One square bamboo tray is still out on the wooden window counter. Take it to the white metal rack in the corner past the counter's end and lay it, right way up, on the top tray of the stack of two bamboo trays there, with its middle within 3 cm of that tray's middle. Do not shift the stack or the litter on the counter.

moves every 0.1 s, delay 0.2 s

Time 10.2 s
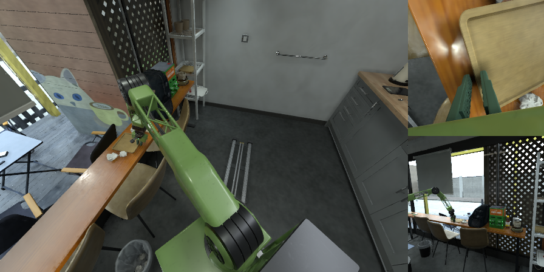C545 R361748465468595507407468520019e418591412

R527501496500500501500
R522500496500500503500
R513500497501500505500
R506501499501500506500
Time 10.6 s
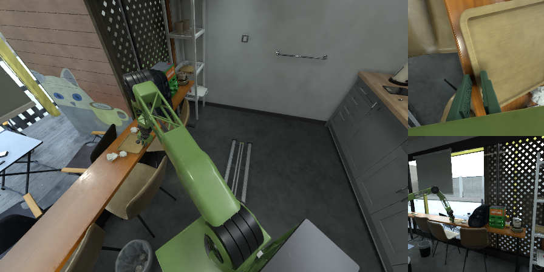C545 R372748464467594507408466520019e423587415

R502502499501500507500
R502502499502500508500
R503502499502500509500
R503502499502500511500
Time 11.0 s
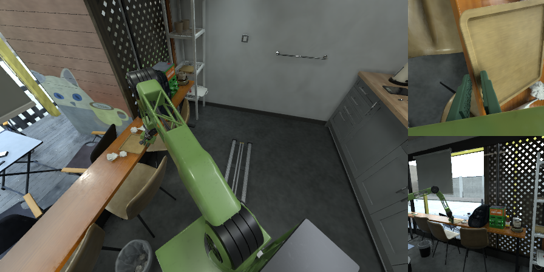C545 R374748463458590509412457519019e427586417

R503502499503500513500
R503502500503500513500
R503501500503500511500
R503501500502500508481
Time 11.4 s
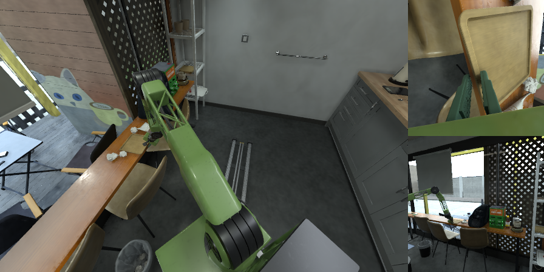C545 R375749463443581512421442517019e431588421

hold
hold
hold
R500501499
